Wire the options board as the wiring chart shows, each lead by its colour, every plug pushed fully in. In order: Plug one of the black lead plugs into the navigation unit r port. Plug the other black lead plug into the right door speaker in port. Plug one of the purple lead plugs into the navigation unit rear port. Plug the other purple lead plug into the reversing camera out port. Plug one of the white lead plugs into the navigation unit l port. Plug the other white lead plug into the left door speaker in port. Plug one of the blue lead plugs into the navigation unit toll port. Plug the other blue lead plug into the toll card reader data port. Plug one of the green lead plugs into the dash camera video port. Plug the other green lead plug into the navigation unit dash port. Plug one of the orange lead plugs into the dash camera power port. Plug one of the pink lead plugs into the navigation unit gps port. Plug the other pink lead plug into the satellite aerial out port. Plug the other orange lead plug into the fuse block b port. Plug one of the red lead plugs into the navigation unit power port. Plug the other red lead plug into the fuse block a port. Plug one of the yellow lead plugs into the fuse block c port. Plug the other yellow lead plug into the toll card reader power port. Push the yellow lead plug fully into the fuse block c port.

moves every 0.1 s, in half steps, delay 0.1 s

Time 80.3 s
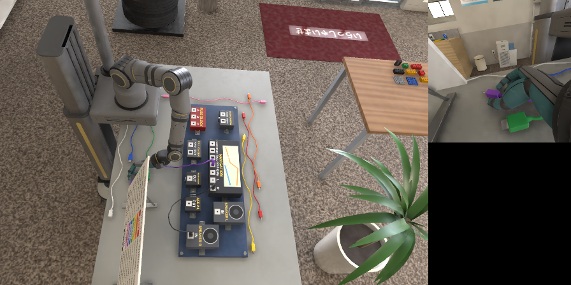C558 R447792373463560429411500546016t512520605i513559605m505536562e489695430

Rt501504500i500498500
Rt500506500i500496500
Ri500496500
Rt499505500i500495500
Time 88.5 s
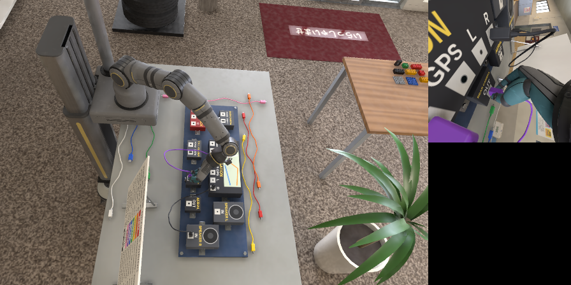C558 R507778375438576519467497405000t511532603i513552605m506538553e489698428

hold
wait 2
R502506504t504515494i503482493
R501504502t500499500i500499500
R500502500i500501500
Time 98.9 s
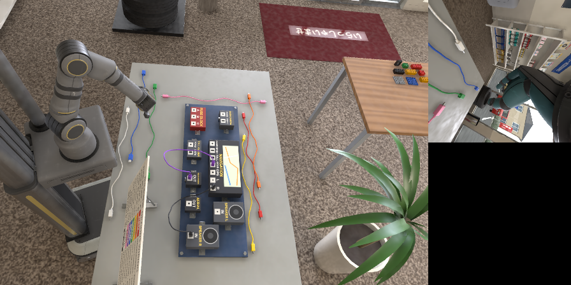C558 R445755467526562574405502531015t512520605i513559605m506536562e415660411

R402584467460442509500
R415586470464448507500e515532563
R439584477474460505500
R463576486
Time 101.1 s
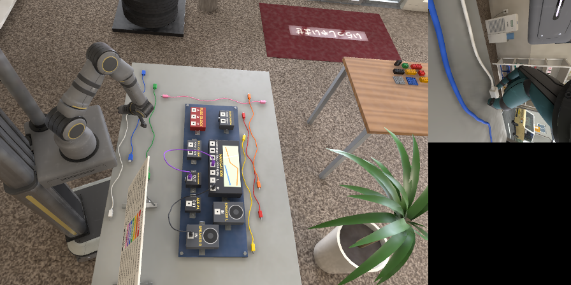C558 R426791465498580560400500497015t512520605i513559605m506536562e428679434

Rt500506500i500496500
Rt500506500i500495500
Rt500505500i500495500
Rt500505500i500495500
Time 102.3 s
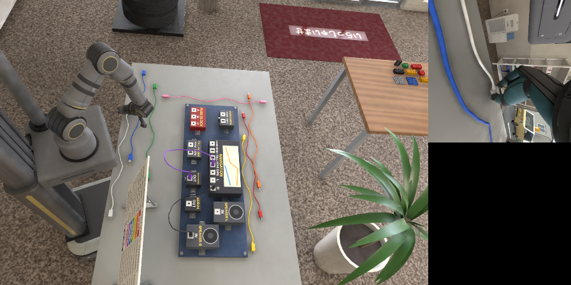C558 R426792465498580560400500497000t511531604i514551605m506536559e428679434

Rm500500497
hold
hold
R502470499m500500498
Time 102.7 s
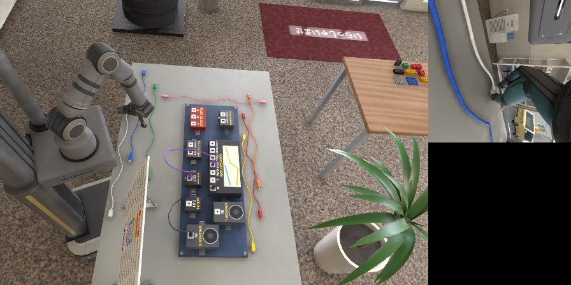C558 R426792465498580560400500497000t512531604i513551605m506536556e428679434

R505444502500504500500
R526420515497514499500
R552414529497526497500t505525488m500501499
R583426549495540498500
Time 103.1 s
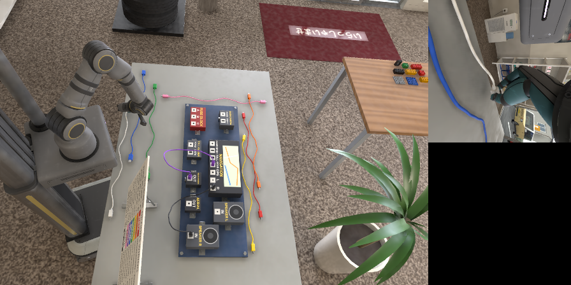C558 R427786465500580560400500499000t512531604i513551605m506536554e425674431

R606442562496548500500
R622462573496550502500
R631478578499548503500
R632498577499544503500
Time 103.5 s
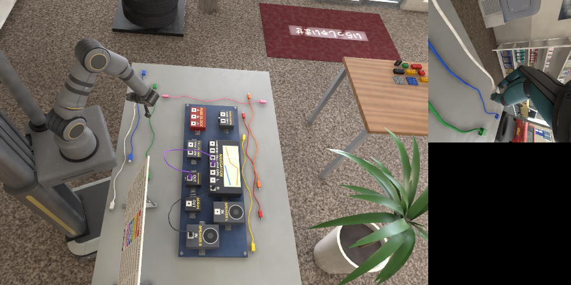C558 R441776473513582556402501520001t513531604i513551605m506537553e423670427

R632516577501540502500e542560536
R630534576504534500500e549576542
R625546574506526499500
R611556569507520497500
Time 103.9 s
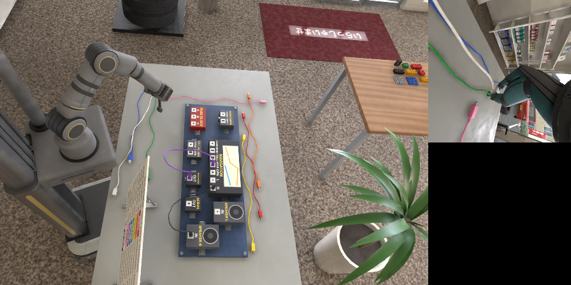C558 R461777485523582552409500540001t513531604i513551605m506537553e428678432

R593560562
R567556553505508496500
R547546547
R531538541
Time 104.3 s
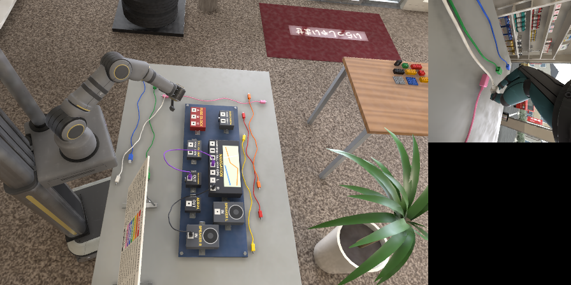C558 R476785495528581552412500548001t513531604i513551605m506537553e436692437

R522532536
R516522526
hold
hold
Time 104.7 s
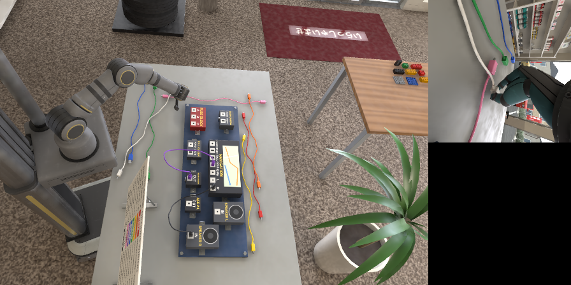C558 R480790500529580552413500548001t513531604i513551605m506537553e439700439

hold
hold
hold
hold
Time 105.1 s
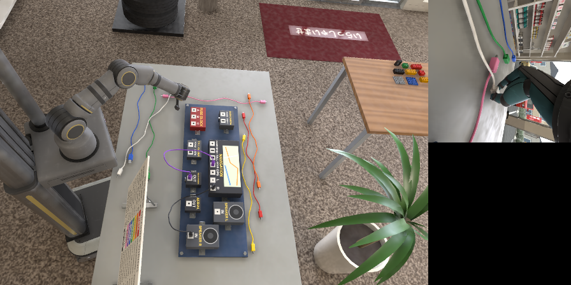C558 R481791501529580553413500549001t513531604i513551605m506537553e439701439

hold
Rt503523489
Rt501512496i502488496
Rt500499500i500501500
hold
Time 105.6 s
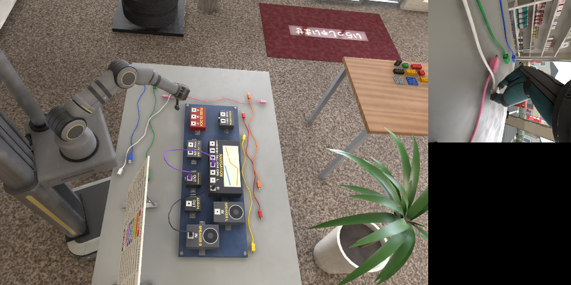C558 R481791501529580553413500549002t513530604i513551605m506537553e439701439

Rt500499500i500501500
Rt500498500i500501500
Rt500497500i500503500
Rt500489500i500509500m500499504
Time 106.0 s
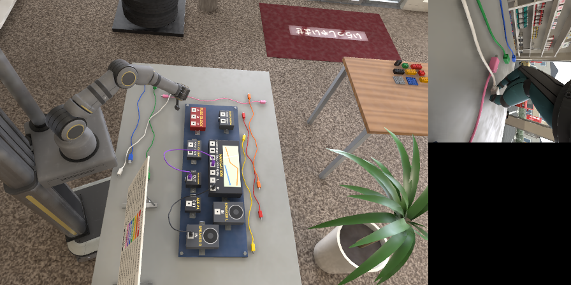C558 R481791501529580553413500549006t513528604i513554605m506537553e439701439

Rm500500505
Ri500505500m499500505
Rm499500505
hold
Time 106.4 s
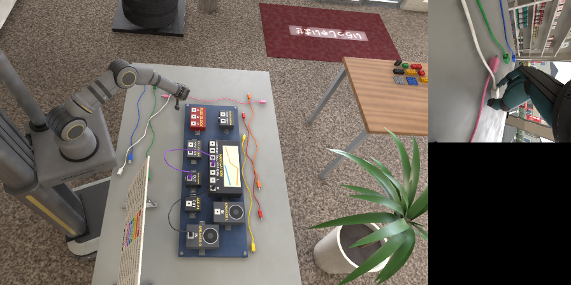C558 R481791501529580553413500549019t513518604i513562605m505537558e439701439

Rm500500503
R501486497
R498468496
R498444495
R498428495
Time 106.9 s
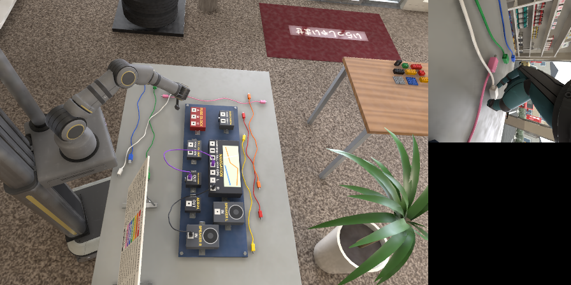C558 R481790501529580553413500549020t512517604i513562605m505537562e439700439

R498424496
R500430500
R502448499
R502466499
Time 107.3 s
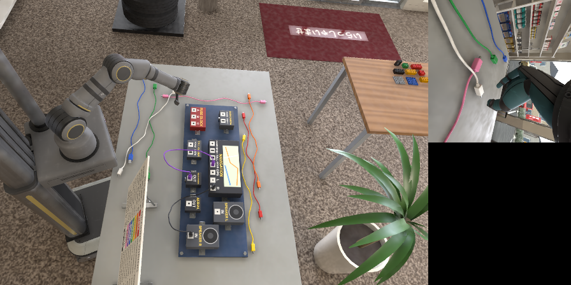C558 R481780501530580553413500549020t512517604i513562605m505537562e436692437

hold
hold
hold
hold
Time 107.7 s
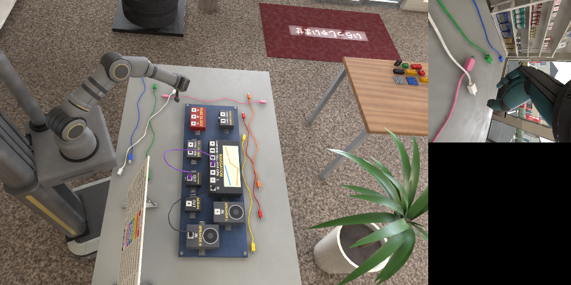C558 R481775501529580553413500549020t512517604i513562605m505537562e435690437

hold
R518478487504510505500t500502500i500497500
R540456476509522511500t501507499i501493499
R569440458516540517500t500502500i500498500
R589436445522550521500t500507499i500494499
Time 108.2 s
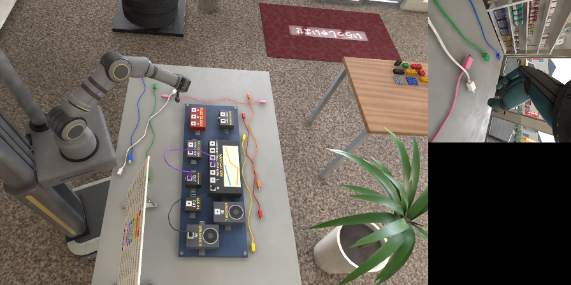C558 R484772499530579553416497554014t513521604i513558605m505537562e436689436

R601438436527558525500t499498500i499502500
R604440430529562526500t500498500
R603442426530564528500
R599442423532564527500
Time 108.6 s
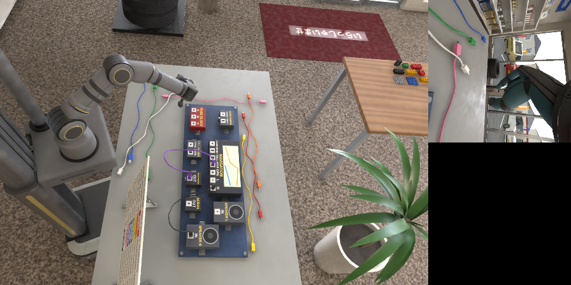C558 R498763490536577553436479574015t513520604i513559605m505537562e439686429

R593446419534562527500
R591446418536560526500
R587448415537560525500
R586448414538560527500
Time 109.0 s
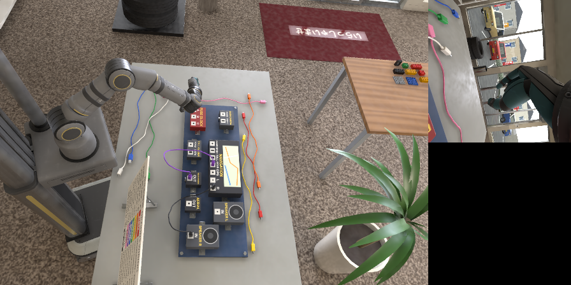C558 R512755479542573553466458584016t513520604i513559605m505537562e442683421

R585450410540560526500
R582450409542558525500
R577452407543558523500
R573452404545558522500
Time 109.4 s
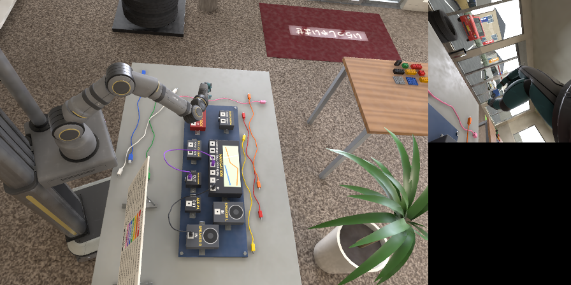C558 R525747466549568554499439579016t513520604i513559605m505537562e444681414

R570454401544558520500
R566456401546556519500
R562458398547556518500
R559460395549556516500e500492476
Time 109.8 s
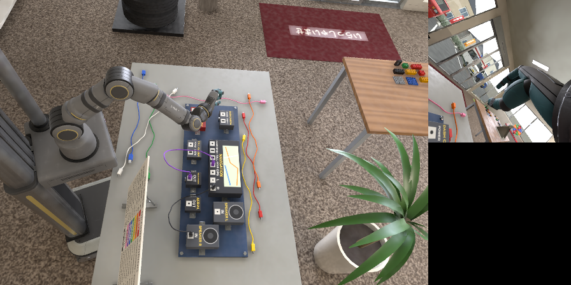C558 R536740451558562553527424559016t513520604i513559605m505537562e445679408

R553462393549556516500
R550462390550554513500
R545464388551554512500
R540466388552554510500
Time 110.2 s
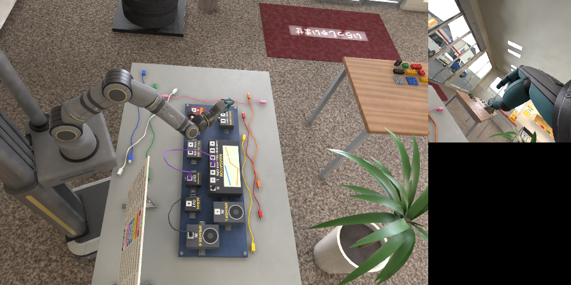C558 R544734435568554550546416528016t513520604i513559605m505537562e445678404

R533470387552554510500
R528472385552554508500
R520474382553554505500
R515476380552554503500
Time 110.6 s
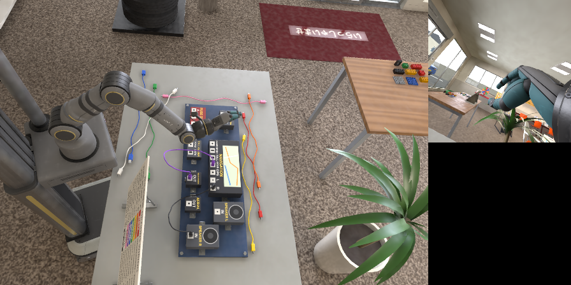C558 R549730420577546544553415496016t513520604i513559605m505537562e444677400

R509478378553556501500
R503482378552556499500
R497486379554556498500
R491488377553556496500
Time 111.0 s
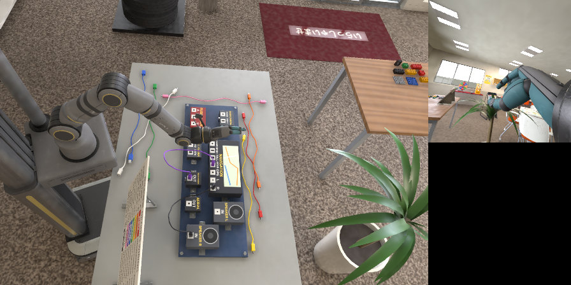C558 R551725400589535531546423455016t513520604i513559605m505537562e443675397

R484490376552556494500
R480492375551556491500
R474494376550556489500
R469496376549556487500
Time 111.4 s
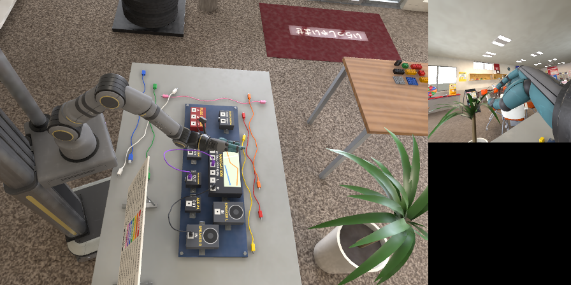C558 R549724381596526513526439426016t513520604i513559605m505537562e443674395

R463500376548556485500
R458502376546558484500
R455504378545558482500
R451506380544558481500
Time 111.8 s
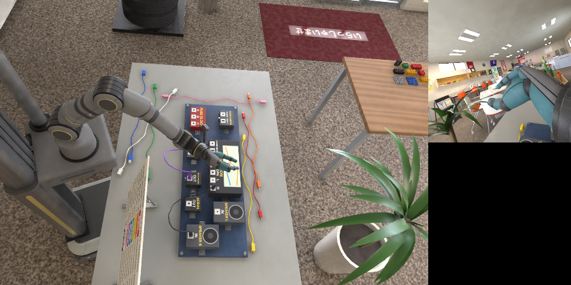C558 R543723361598518490498459409016t513520604i513559605m505537562e442674392

R445508380543558479500
R438512381542560477500
R431514384540558478500
R430516391539556479500
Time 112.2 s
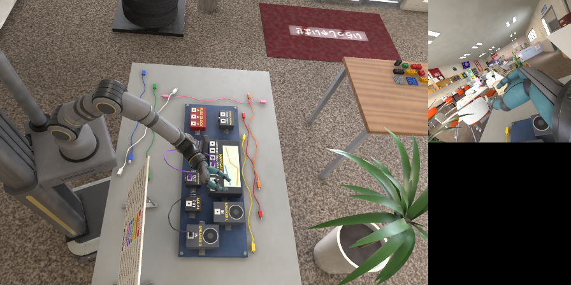C558 R536724345594513468471478407016t513520604i513559605m505537562e442674389

R437516408531548482500
R449512429524538485500
R467508455516526491500
R482504475
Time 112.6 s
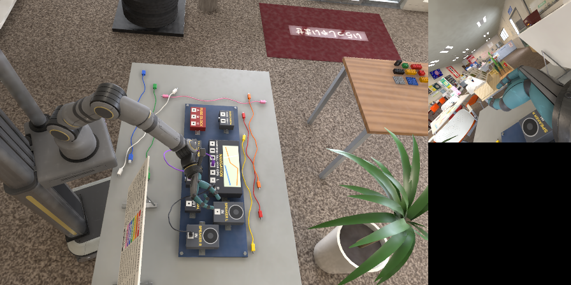C558 R525727328583511446445500416016t513520604i513559605m505537562e442674386

hold
hold
hold
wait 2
B504505500
